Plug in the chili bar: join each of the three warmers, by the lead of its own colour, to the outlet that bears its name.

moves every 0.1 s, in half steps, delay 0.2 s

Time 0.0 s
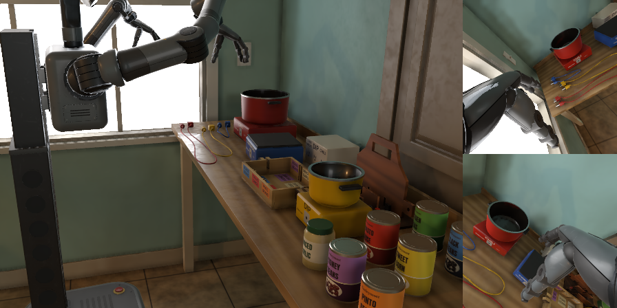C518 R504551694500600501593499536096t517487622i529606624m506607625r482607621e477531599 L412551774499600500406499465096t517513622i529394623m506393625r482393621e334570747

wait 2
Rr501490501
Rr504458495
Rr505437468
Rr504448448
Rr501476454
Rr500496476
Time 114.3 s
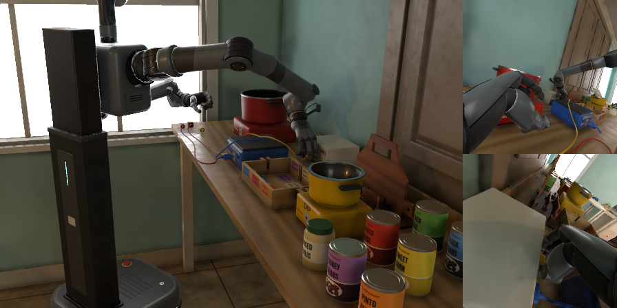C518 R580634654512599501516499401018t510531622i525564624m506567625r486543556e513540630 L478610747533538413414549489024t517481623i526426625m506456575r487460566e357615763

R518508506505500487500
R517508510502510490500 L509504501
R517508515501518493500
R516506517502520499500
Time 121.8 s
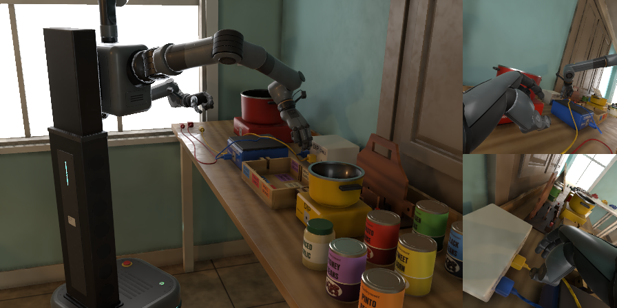C518 R572621652520598506529500404031t517523623i526571625m506571624r487541566e504533615 L479611747533538413414549489024t517481623i526426625m506456575r487460566e358615763

R497486503t500498500i500502500m500502500 L488498496498502501500
R494470507 L474494494496504500500
R486446514 L452490490493506499500
R479432526 L433486485490510498500
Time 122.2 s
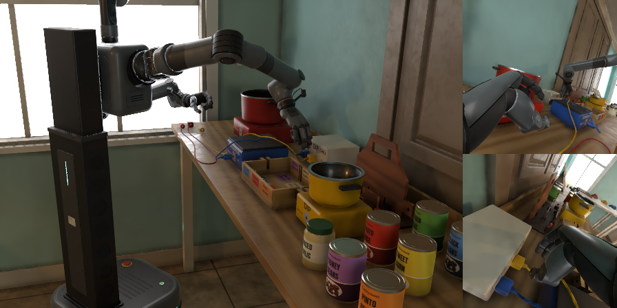C518 R571617653520598506529500404035t517521623i526572625m506572624r487541566e503533614 L475610747531536412413549489024t517481623i526426625m506456575r487460566e356615763

R467434540500498500500 L415484479488514498500
R454450556500496500500 L407480476487518499500
R441472572500496500500 L402480474484518498500
R432490585501496502500 L400480474484518498500e433494474
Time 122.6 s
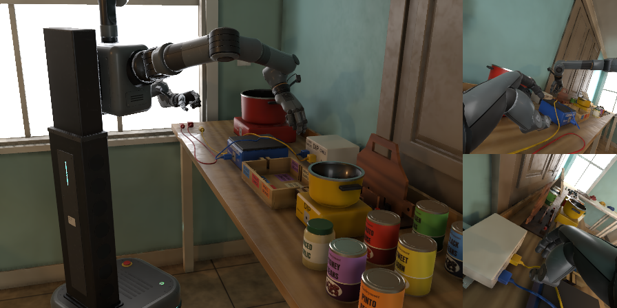C518 R563604663520598506531500405035t517521623i526573625m506573624r487541566e501531612 L456606742522528406413549494024t517481623i526426625m506456575r487460566e344616759

R429498588501494502500 L400480474484518498500e433490476
R427500589498494501500e528492556 L400480474484518498500
R427502589498494501500 L402480474482518499500
R427500589500494500500 L405480475485520500500
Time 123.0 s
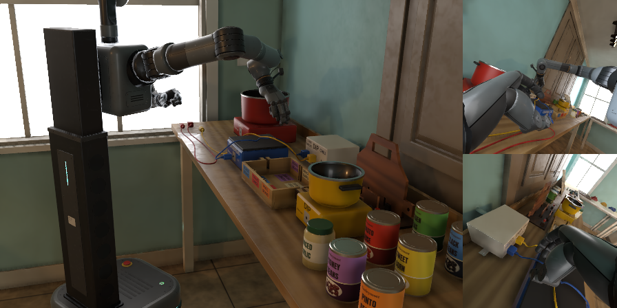C518 R550604680519598507534500406035t517521623i526573625m506573624r487541566e506531621 L437602737513518402413549498024t517481623i526426625m506456575r487460566e328614753

R426502587501494502500 L413482478487518499500
R427500589501494502500 L424486480487514499500
R429500588500492500500 L444490486488512498500
R429500588500488500500e511498589 L466492492
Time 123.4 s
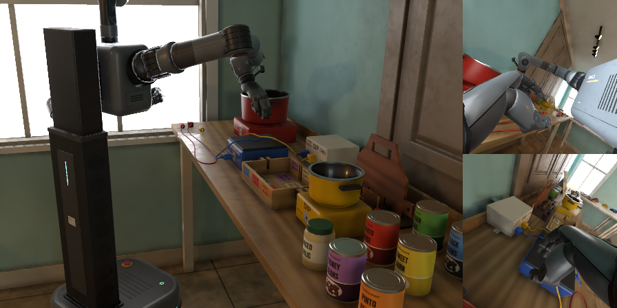C518 R534604699519598508538500408035t517521623i526573625m506573624r487541566e512530637 L418598732502508400413550502024t517481623i526426625m506456575r487460566e317611745

R429502588499478503500e504494587 L484496498497504499500
R429500588499468503500
R428500587499456503500
R428500587500446504500
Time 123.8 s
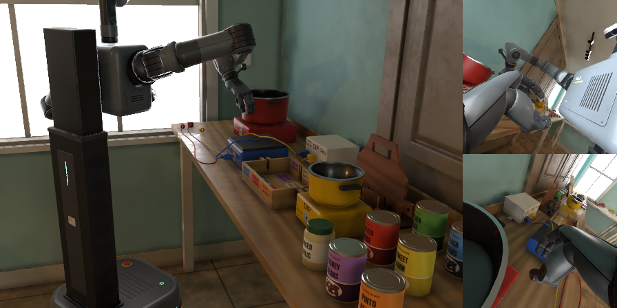C518 R519604719517598509552499415035t517521623i526573625m506573624r487541566e514530656 L413597731498505400414550504024t517481623i526426625m506456575r487460566e314610743

R428502587500444504500
R430506588499444503500
R432516585497444503500
R433528582497444503500 L500500500
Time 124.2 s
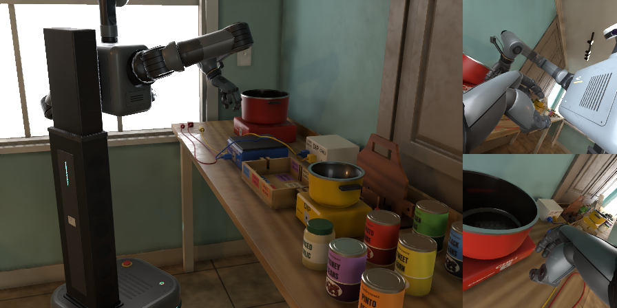C518 R501605740509599513584499446035t517521623i526573625m506573624r487541566e511530671 L413597731498505400414550504024t517481623i526426625m506456575r487460566e314610744

R436540579499444503500
R437552578498446501500e473516565
R439558578498448501500
R439558578498448501500
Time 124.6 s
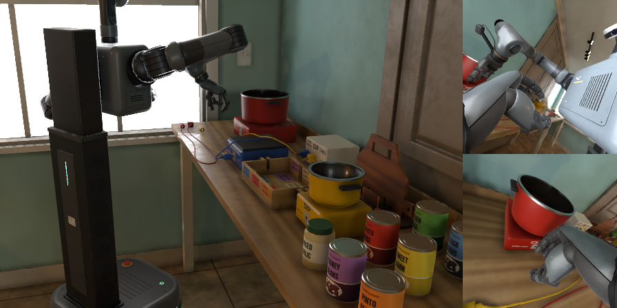C518 R489613755503599513598500480035t517521623i526573625m506573624r487541566e506533686 L413597731498505400414550504024t517481623i526426625m506456575r487460566e314610744

R444554569498450501500 L500500500
R452548561501456502500
R467536544501468502500
R479522528500480500500
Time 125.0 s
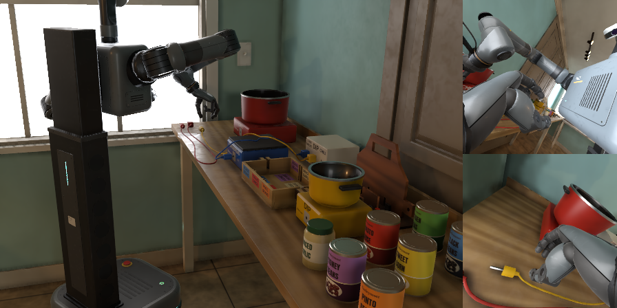C518 R476625771498599511599500516035t517521623i526573625m506573624r487541566e500539698 L413597731498505400414550504024t517481623i526426625m506456575r487460566e314610743

R490510513500490500500
hold
hold
hold
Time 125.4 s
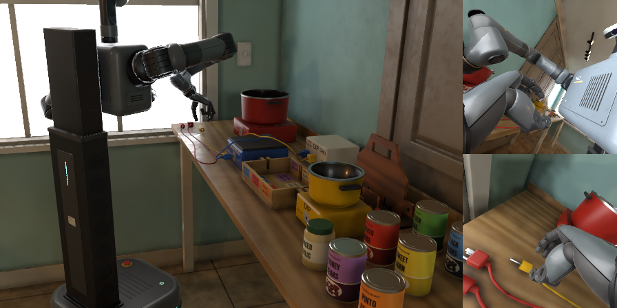C518 R473628775497599511597500526035t517521623i526573625m506573624r487541566e498541700 L413597731498505400414550504024t517481623i526426625m506456575r487460566e314610743

R500510500503498501500
R499522503503494501500
R499534503500492500500
R499540503500492500500
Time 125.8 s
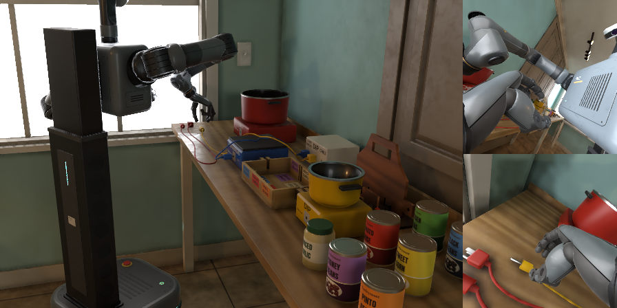C518 R473630775497599512596500527035t517521623i526573625m506573624r487541566e499542700 L413597731498505400414550504024t517481623i526426625m506456575r487460566e314610743

R497540503503494501500
R497534503
R499522503500498500500
R500514500
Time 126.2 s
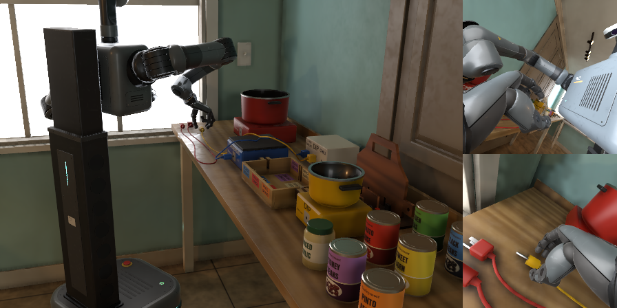C518 R472638776496599512595500532035t517521623i526573625m506573624r487541566e498546702 L413597731498505400414550504024t517481623i526426625m506456575r487460566e314610743

hold
hold
hold
Rt500505500i500495500m500495500
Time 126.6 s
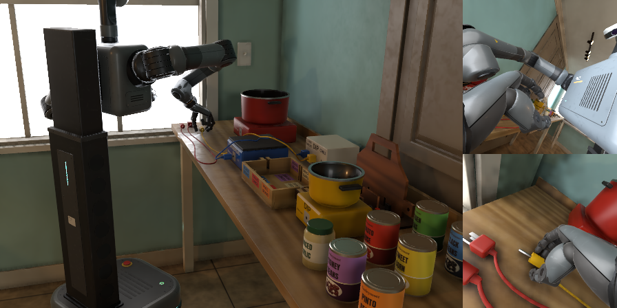C518 R472640776496599512595500532035t517521623i526573625m506573624r487541566e498547702 L413597731498505400414550504024t517481623i526426625m506456575r487460566e314610743

hold
Ri499495500m500495500
Rt500504500i499494500m500495500
Rm500495500
Rt500503500i499494500m500495500
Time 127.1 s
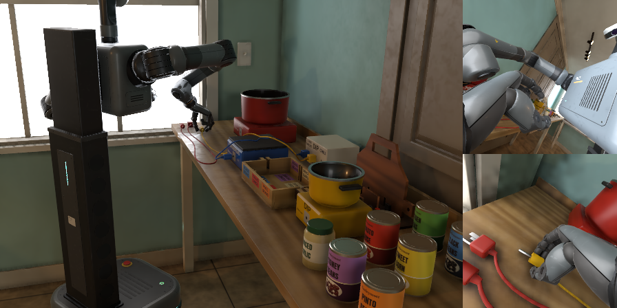C518 R472640776496599512595500532022t517527623i525565625m506566624r487541566e498547702 L413597731498505400414550504024t517481623i526426625m506456575r487460566e314610743

Rt500503500i499494500m500495500
Rt500499500i500499500m500495500
Rt501506499i500496499m500498499
Rt502519495i499491497m500494497r500500498
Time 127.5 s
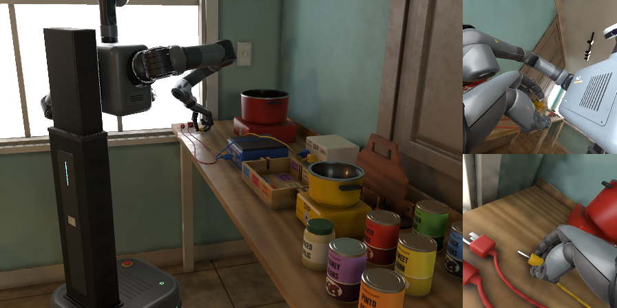C518 R472640776496599512595500532019t516526624i525562625m506561625r487541566e498547702 L413597731498505400414550504024t517481623i526426625m506456575r487460566e314610743

Rt503530489i499486495m500489494r500500497
Rt504532487i499484493m500486493
R500496500t504531487i499482493m500485493r500500497
R500486500r500500497
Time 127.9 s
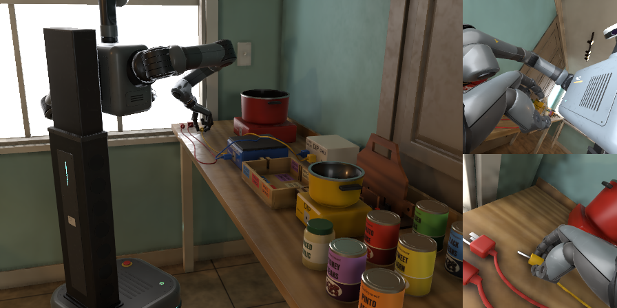C518 R472640776496599512595500532015t516530623i525561625m506561624r487541564e498547702 L413597731498505400414550504024t517481623i526426625m506456575r487460566e314610743

R500472500
R502458499t504527490i499483494m500486494r500500497
R502456499t504521493i499486495m500489495
R500466500r500501497
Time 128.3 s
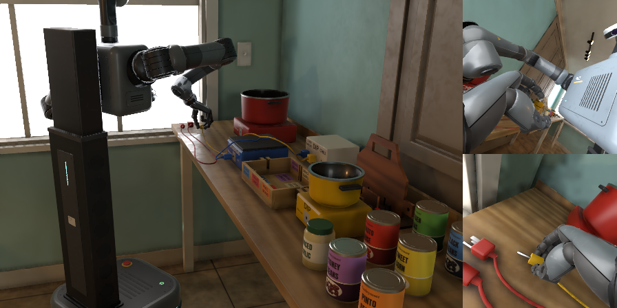C518 R473633776496599512595500532015t516530623i525561625m506561624r487541560e499544701 L413597731498505400414550504024t517481623i526426625m506456575r487460566e314610743

R500480500
R500490500r500501498
hold
hold
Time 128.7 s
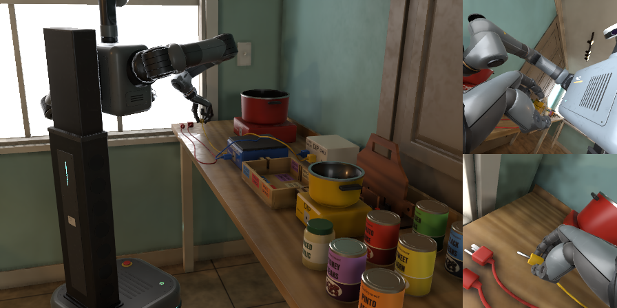C518 R473629776496599512595500532015t516530623i525561625m506561624r487542558e499541700 L413597731498505400414550504024t517481623i526426625m506456575r487460566e314610743

R497488497501502502500r500501499
R493474494502504506500
R485450489506506510500
R478430483509508516500
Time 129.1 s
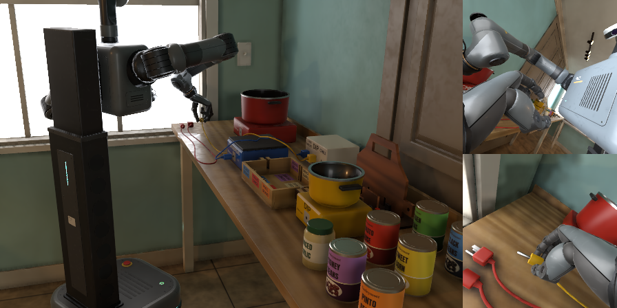C518 R472627775494599513595502531015t516530623i525561625m506561624r486543557e500540699 L413597731498505400414550504024t517481623i526426625m506456575r487460566e314610743

R468418476509510520500
R458416472510512524500t504525491i499485495m500488495
R447418468513514527500t504528489i499483494m500486494
R441424464514516529500t505531488i499482493m500485493
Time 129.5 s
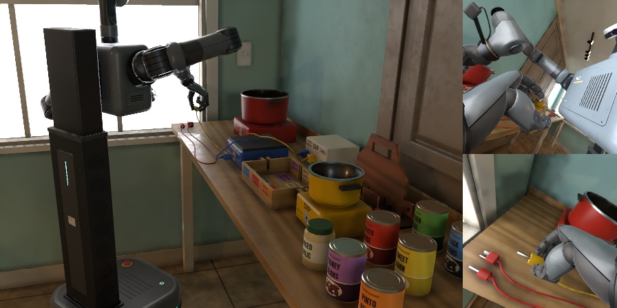C518 R465610771481596521596513524015t516530623i525561625m506561624r486543556e504533691 L413597731498505400414550504024t517481623i526426625m506456575r487460566e314610743

R443432463512514528500
R447442468511512526500
R460458478509510520500
R477474486505506513500
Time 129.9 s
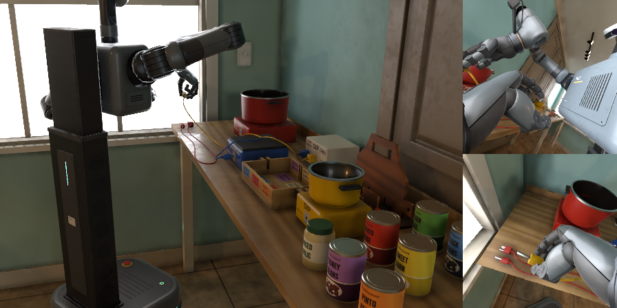C518 R452595764466588533594530517015t516530623i525561625m506561624r486543556e506529684 L413597731498505400414550504024t517481623i526426625m506456575r487460566e314610743

R489488494t505528490i499484494m500486494
Rt504522492i499487495m500489495
hold
hold
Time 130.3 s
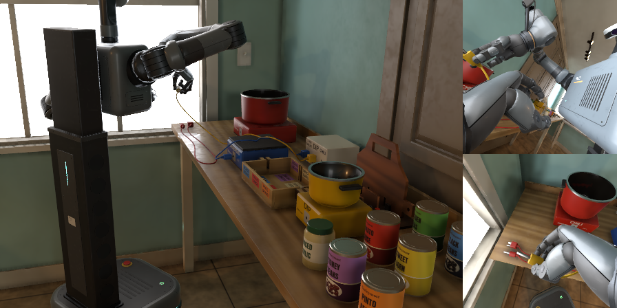C518 R448591762462585537593535515015t516530623i525561625m506561624r486543556e507528682 L413597731498505400414550504024t517481623i526426625m506456575r487460566e314610743

R500500500
R500492500e498490501 L500492500e499490503
R500478500e498474501 L500478500e499474503
R500462500e500460500 L499462498e498460501
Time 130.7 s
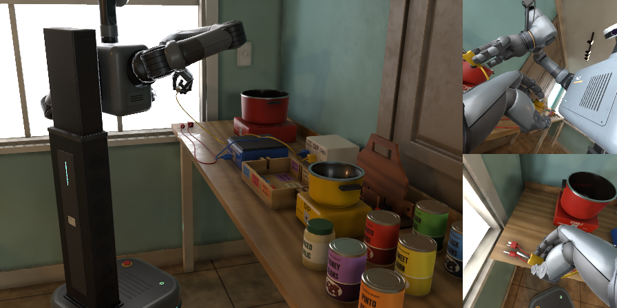C518 R448591762462585536592535515015t516529623i525561625m506561624r486543556e507528682 L413596731498505400414550504024t517481623i526426625m506456575r487460566e314609744

R500450500e499454498 L499452498e498456501
R500446500e499454498 L500448500e499456503
R500454500e499458498 L500454500e500458500
R500458500e500458500 L500456500e500458500
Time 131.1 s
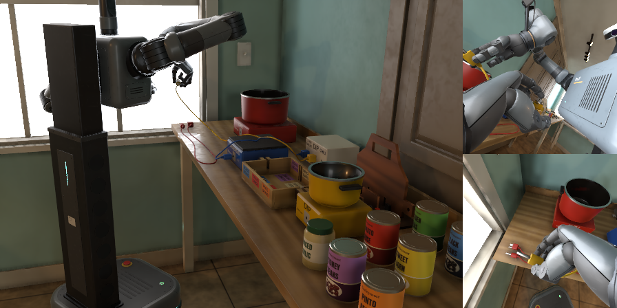C518 R448581762462585536592535515015t516529623i525561625m506561624r486543556e507518682 L413586731498505400414550504024t517481623i526426625m506456575r487460566e314600744

R500462500e500460500 L500462500e499458498
R500472500e501464502 L500472500e501460497
R500488500 L499488498
hold
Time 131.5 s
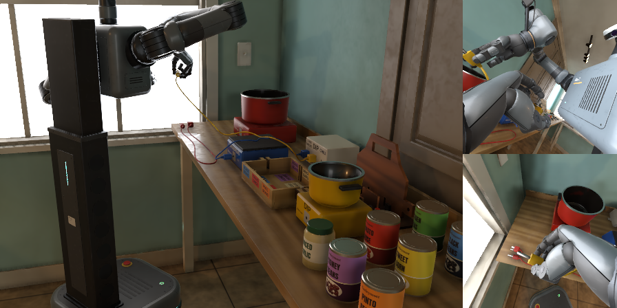C518 R448573762462585536592535515015t516529623i525561625m506561624r486543556e507510682 L413578731498505400414550504024t517481623i526426625m506456575r487460566e314592744

hold
hold
hold
hold
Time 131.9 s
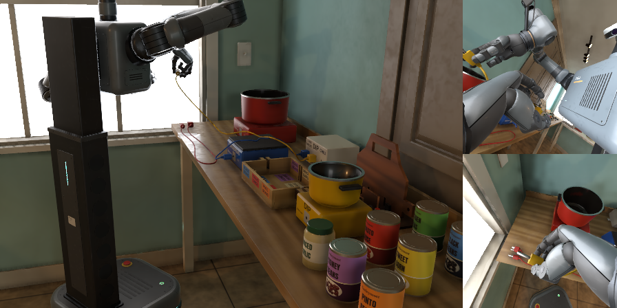C518 R449573763462585536592535515015t516529623i525561625m506561624r486543556e507509682 L413578731498505400414550504024t517481623i526426625m506456575r487460566e314591744

B500500499
B500500495
B500500489
Rt505522493 B500500482
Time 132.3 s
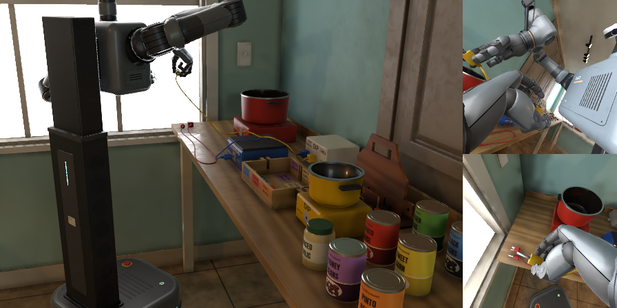C518 R449573762462585537593535514015t516529623i525561625m506561624r486543556e507509682 L414578731497505400414550505024t517481623i526426625m506456575r487460566e314591744

B500500477
R501500497 B499500472
R501500497 B499500467
B500500461
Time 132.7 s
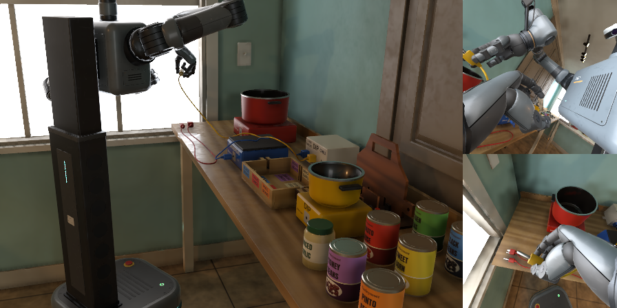C518 R455573758464585539593535509015t517529623i525561625m506560624r486543556e507509675 L417578729491505400414550510024t517481623i526426625m506456575r487460566e319591749

B500500457
B500500454
L502500499 B499500449
R501498497 B499500444
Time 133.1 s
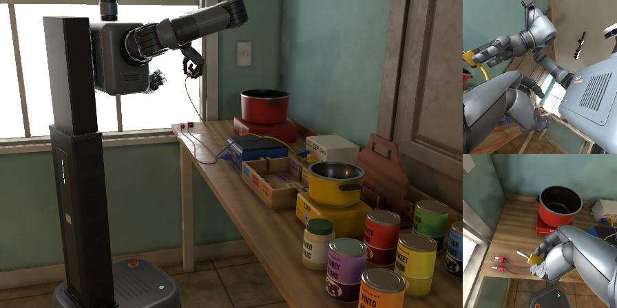C518 R465573749470585543594535497015t517529623i525561625m506560624r486543556e507509659 L424578725479505402416550521024t517481623i526426625m506456575r487460566e329591757

B499500440
B500500436
B500500432
B499500428
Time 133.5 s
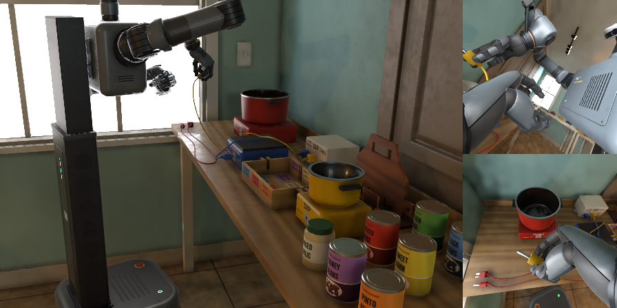C518 R478573734478585548592535481015t517529623i525561625m506560624r486543556e503509638 L433578718462505408421550535024t517481623i526426625m506456575r487460566e346591766

B499500426
L499498498 B499500423
B499500420
R500500500500502500500t502523492i499487496m500490496 B499500417
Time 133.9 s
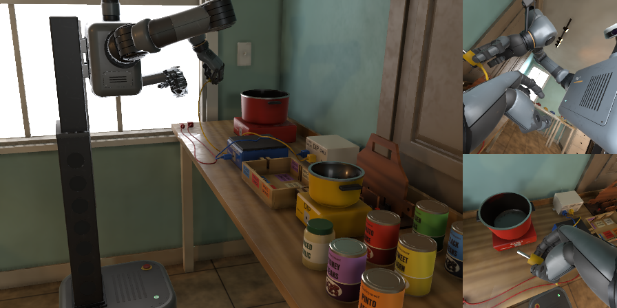C518 R490573713489585551585535461015t517529623i525561625m506560624r486543556e493509614 L443578707443505418431550551024t517481623i526426625m506456575r487460566e367591773

B499500416
B499499415
B499499413
B499499412
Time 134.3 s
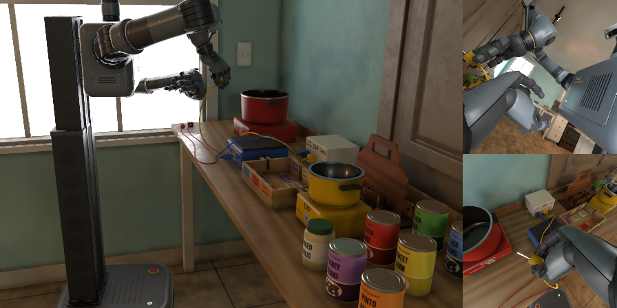C518 R498573684504585552570535438015t516529623i525561625m506561625r486543556e476509590 L451578690422505437448550569024t517481623i526426625m506456575r487460566e393591775

B499499411
B499499412
B499499412
B499499413
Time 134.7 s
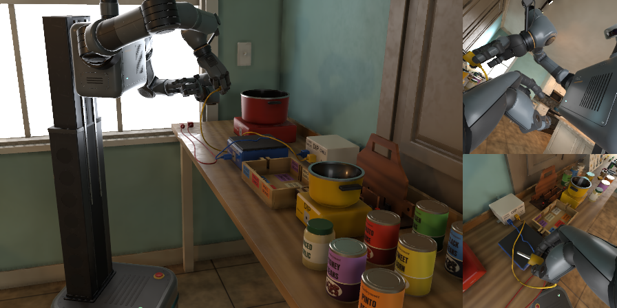C518 R497573655517585550552535422015t516529623i525561625m506561625r486543556e452509570 L454578673409505460467550580024t517481623i526426625m506456575r487460566e420591770

B499499413
B499499415
B499499417
B499499419
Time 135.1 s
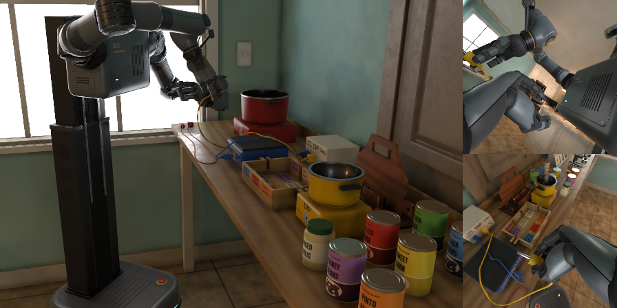C518 R491573631528585545533535412015t516529623i525561625m506561625r486543556e424509557 L453578659402505481486550585024t517481623i526426625m506456575r487460566e445591758

B499499421
B499499423
B499499426
B499499430
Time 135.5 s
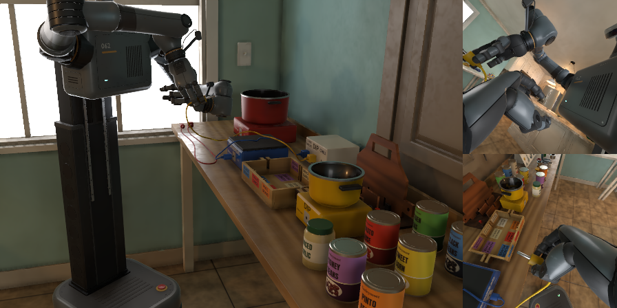C518 R478573608538585537512535407015t516529623i525561625m506561625r486543556e397509552 L448578644400505505507550586024t517481623i526426625m506456575r487460566e464591743

B499499434
B499499437
B499499441
B499499445
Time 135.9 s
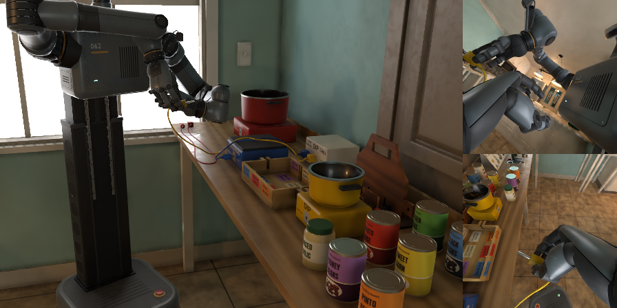C518 R464573591544585528493535407015t516529623i525561625m506561625r486543556e373509553 L442578632403505525524550583024t517481623i526426625m506456575r487460566e477591726

B498498450
B498498455
B499498459
L501500502 B499498463
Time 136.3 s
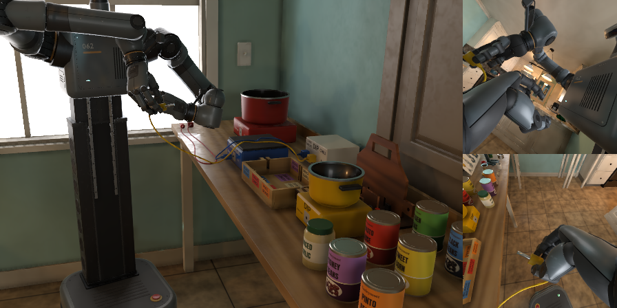C518 R451573580548585521479535409015t516529623i525561625m506561625r486543556e355509556 L435578624408505539536550578024t517481623i526426625m506456575r487460566e484591712

Rt504522493m500489495 B499498469
B499498475
B499498480
R501500502500498500500 B499498486
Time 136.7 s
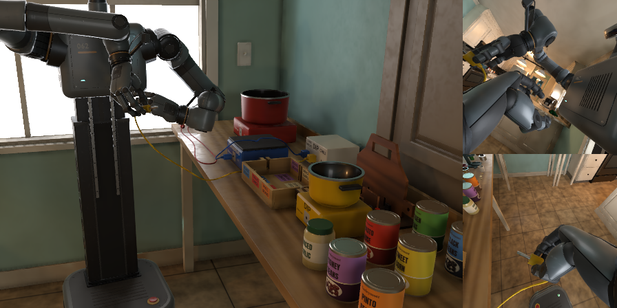C518 R441573574550585516469535412015t517529623i525561625m506561625r486543556e344509560 L430578620413505549544550574024t517481623i526426625m506456575r487460566e488591702

R503500503 L501500502 B499498491
hold
hold
R500498500
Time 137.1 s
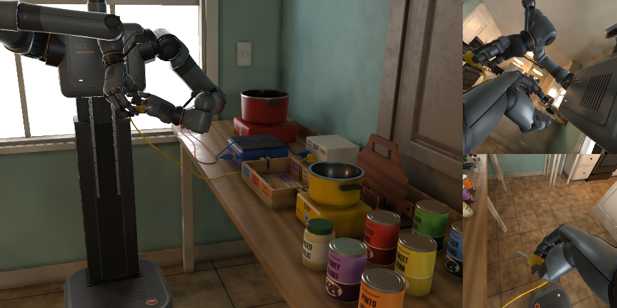C518 R439573573550585515468535412015t517529623i525561625m506561625r486543556e341509562 L429578619414505551546550573024t517481623i526426625m506456575r487460566e489591700

hold
hold
hold
R499510503502504499500 B500500500
R499524507505510496500
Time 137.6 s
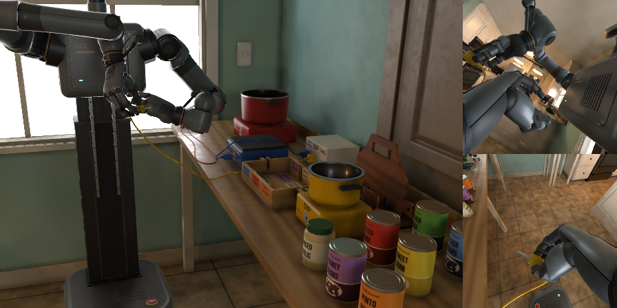C518 R439573573551585515468535412015t517529623i525561625m506561625r486543556e341509562 L429578619414505551546550573024t517481623i526426625m506456575r487460566e489591700

R496546510510516494500
R495564515515524489500
R495580519519530488500
R491590521521534487500
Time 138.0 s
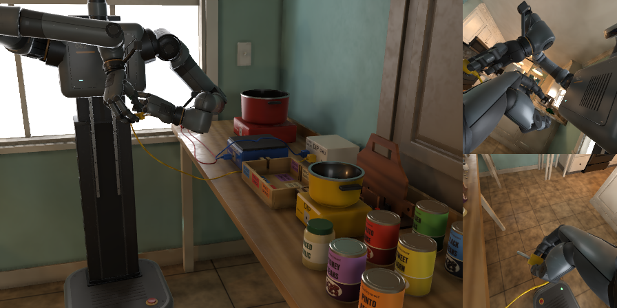C518 R439582576556581515460543419015t517529623i525561625m506561625r486543556e342514560 L429578619414505551546550573024t517481623i526426625m506456575r487460566e489591700

R493584520518532486500
R494572518515526489500t504526491i499486495m500488495
R495550515512518493500t504529489i499484494m500487494
R498532510507512495500t504523492i499487495m500490495
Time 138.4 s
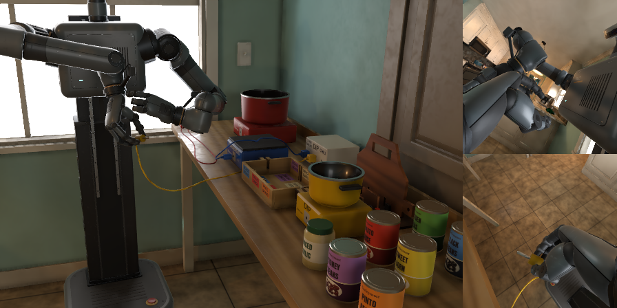C518 R438599579567574512448557437015t517529623i525561625m506560625r486543556e343526558 L429578619414505551546550573024t517481623i526426625m506456575r487460566e489591700

R497514503503506497500
R498504501502502499500
hold
hold
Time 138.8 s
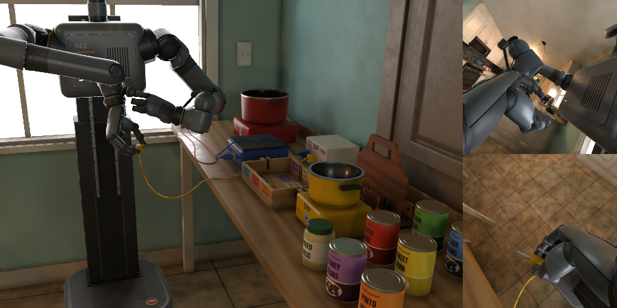C518 R438603581569571510446561442015t517529623i525561625m506560624r486543556e343529558 L429578619414505551546550573024t517481623i526426625m506456575r487460566e489591700

hold
B506500502
B515500507
B527500514
B537501523
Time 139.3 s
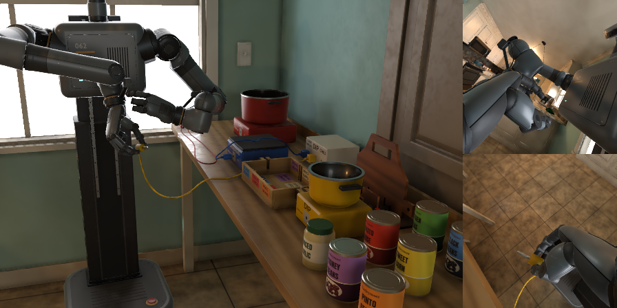C518 R438603580569571510446561442015t517529623i525561625m506560624r486543556e344529556 L429578619414505551546551573024t517481623i526426625m506456575r487460566e490591697

R506504493 B546502530
B554502533
B560503532
L502500499 B564503533
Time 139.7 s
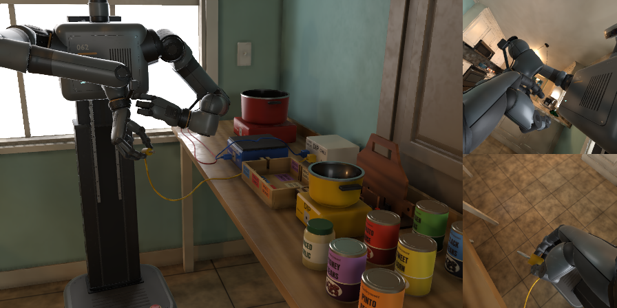C518 R451603564569571514450561439015t517529623i525561625m506560624r486543556e358529535 L440578602411505545541550576024t517481623i526426625m506456575r487460566e495591686

B567504534
B568504533
B566504531
R501498502 B563503527
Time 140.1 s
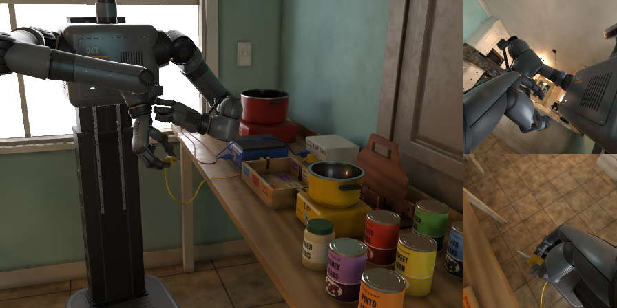C518 R469603546567571520455561435015t517529623i525561625m506560624r486543556e382529507 L455578583407505537535550579024t517481623i526426625m506456575r487460566e504591670

B558503523
B551502521
B542502517
B533502512
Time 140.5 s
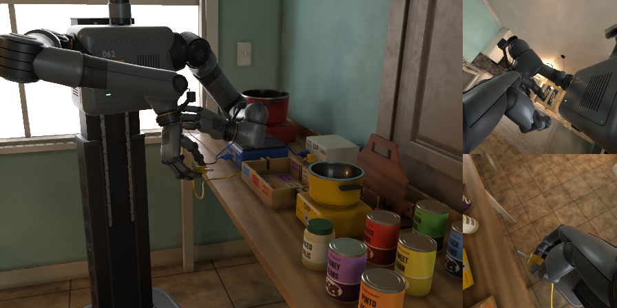C518 R490603529565571526461561431015t517529623i525561625m506560624r486543556e405529484 L473578565405505529528550582024t517481623i526426625m506456575r487460566e513591656

Rt503523493 B523502508
R495498504 B512501502
B503501503
B499501515
